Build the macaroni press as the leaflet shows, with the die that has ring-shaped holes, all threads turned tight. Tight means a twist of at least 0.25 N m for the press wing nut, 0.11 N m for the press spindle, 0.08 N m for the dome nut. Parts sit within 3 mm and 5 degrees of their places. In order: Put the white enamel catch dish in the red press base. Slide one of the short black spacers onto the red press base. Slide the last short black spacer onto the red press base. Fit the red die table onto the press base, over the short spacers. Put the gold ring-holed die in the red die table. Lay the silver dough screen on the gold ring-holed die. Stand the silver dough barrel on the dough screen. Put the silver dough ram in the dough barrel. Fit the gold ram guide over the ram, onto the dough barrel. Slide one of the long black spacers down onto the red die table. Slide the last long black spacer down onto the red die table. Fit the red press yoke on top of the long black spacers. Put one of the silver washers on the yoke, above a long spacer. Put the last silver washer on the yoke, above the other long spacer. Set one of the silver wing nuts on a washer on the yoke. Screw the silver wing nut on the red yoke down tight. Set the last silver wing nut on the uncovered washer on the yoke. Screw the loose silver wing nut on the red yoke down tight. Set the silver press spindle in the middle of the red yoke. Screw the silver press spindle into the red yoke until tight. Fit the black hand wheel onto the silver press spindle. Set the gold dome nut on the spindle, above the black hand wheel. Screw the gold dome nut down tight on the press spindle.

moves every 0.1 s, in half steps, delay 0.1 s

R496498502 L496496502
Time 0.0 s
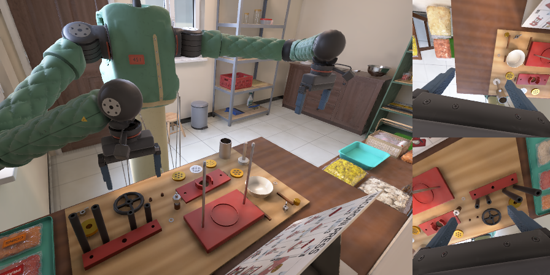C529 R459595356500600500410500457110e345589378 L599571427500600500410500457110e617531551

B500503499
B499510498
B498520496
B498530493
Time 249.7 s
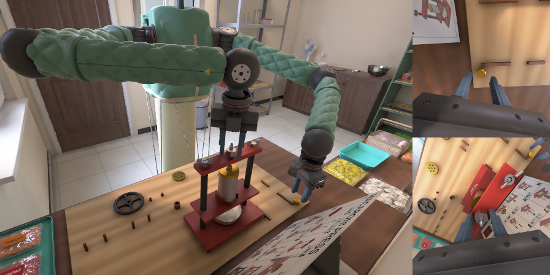C529 R521580368499600500599501484035e397521389 L589635386500600500468500595039e642557499

hold
R498498501500502500465
hold
hold
R497496504
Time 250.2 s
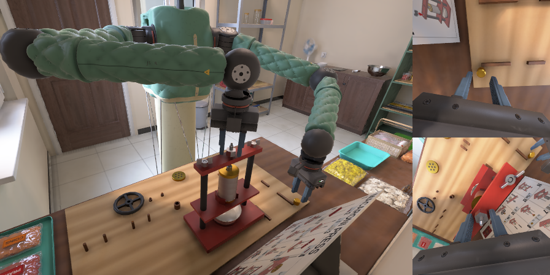C529 R522580368499600500599501484024e397521389 L589635386500600500468500595039e642557499

hold
hold
R495496504500506500500
R495496504500546500500e513504498
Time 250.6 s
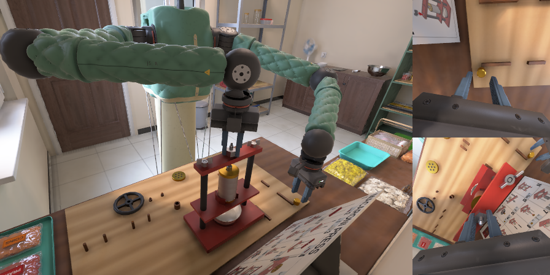C529 R522580368499600500598501482023e397521389 L589635386500600500468500595039e642557499

R495496504500588500500
R497496504500610500500e513502498
R497496504500616500500
R497496504500616500500e513502498
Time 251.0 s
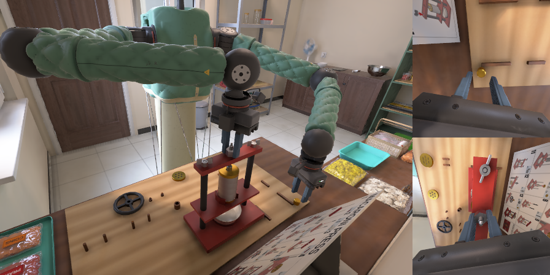C529 R521580368500600501562501422023e396520389 L589635386500600500468500595039e642557499

R496496502500616500500
R496496502498616501500e513500498
R496496502498616501500
R496496502498616501500e513500498
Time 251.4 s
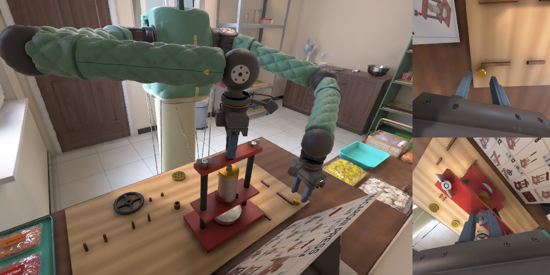C529 R521580368500600501483501401023e396519390 L589635386500600500468500595039e642557499

R498496501499614503500
R498496501501616502500
R498496501500614500500e513500498
R496496500498612501500
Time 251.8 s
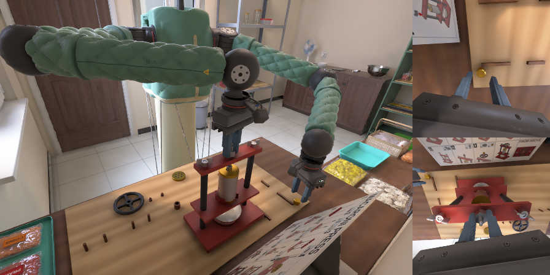C529 R522580368500600501416500446023e396518390 L589635386500600500468500595039e642558499

R496496500499616503500
R496496500501616502500e514506497
R496496500501616502500
R496496500499612503500e513500498
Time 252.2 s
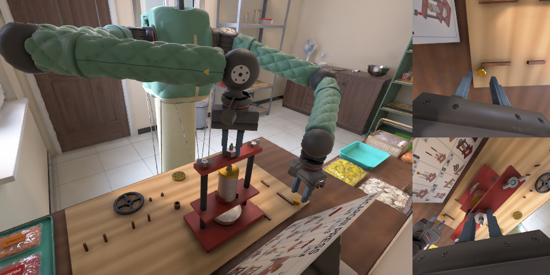C529 R522580368500600501404500527023e396518390 L589635386500600500468500595039e642557499

R496496500499614503500
R496496500501614502500e513500498
R494496501501606502500
R494496501501568502500
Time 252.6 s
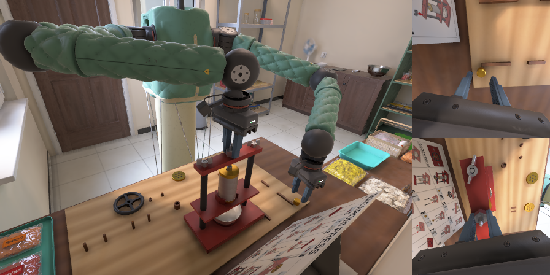C529 R522580368501600500454500589023e396516390 L589635386500600500468500595039e642557499

R494496501501526502512
hold
R494496501501500502500
hold
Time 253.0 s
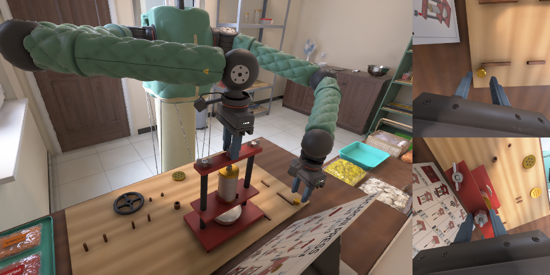C529 R521580368500600501465500594035e396516390 L589635385500600500468500595039e642557499

hold
hold
hold
R499496503500454500500e513504498
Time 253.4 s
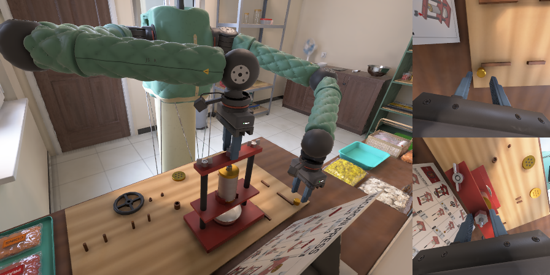C529 R521580368500600501465499594035e396516390 L589635386500600500468500595039e642557499

R496496502500406500500
R496496502500386500500e514512497
R496498502502386499500
R499498503501384497500e514510497
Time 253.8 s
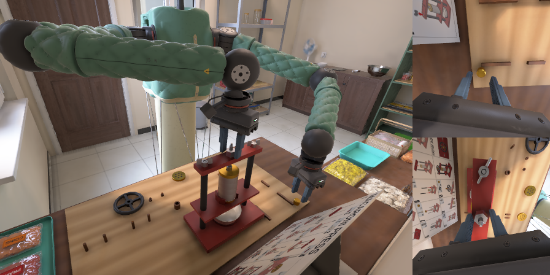C529 R521580368499600501411499545035e397517390 L589635386500600500468500595039e642557499

R498498501499386498500
R498496501500386500500
R496496502500386500500e516518497
R496498502500384500500e514510497
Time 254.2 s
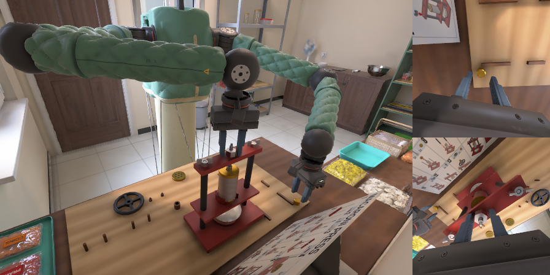C529 R521580368500600501406500465035e397518390 L589635386500600500468500595039e642557499

R496498502500384500500
R499498503500386500500e514514497
R499498503502386499500
R498498501502388499500e514512497
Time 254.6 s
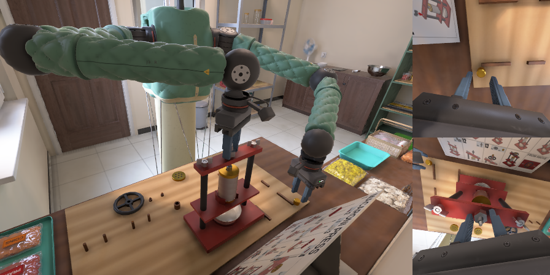C529 R521580368499600501465500406035e397519389 L589635386500600500468500595039e642557499

R496498502500386500500
R496494502499386498500e513506498
R497496504499386498500
R498496501499386498500e514512497
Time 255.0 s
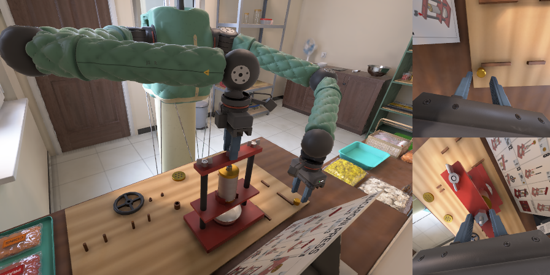C529 R521580368500600500545500411035e396520390 L589635386500600500468500595039e642558499

R498496501500384500500
R498498501500386500500e514512497
R497500504500392500500
R496498502500430500500
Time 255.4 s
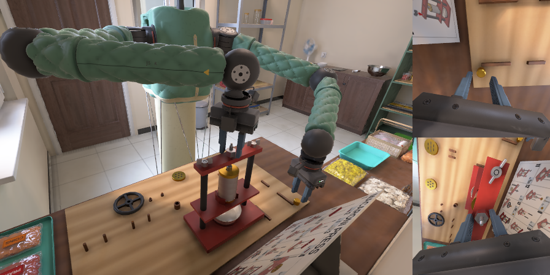C529 R521580368500600500596500473035e396521389 L589635386500600500468500595039e642557499

R496498502500474500500
R498496501
hold
R498496501500502500465
hold
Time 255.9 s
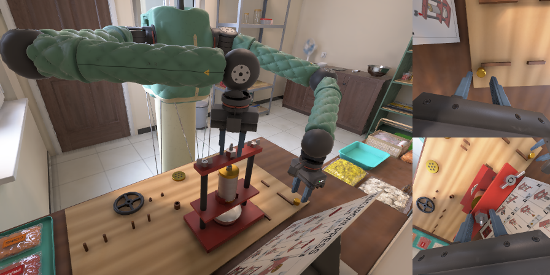C529 R521580368499600500599501484035e396521389 L589635386500600500468500595039e642557499

hold
hold
R495498504500506500500e513502498
R495498504500546500500e513500498
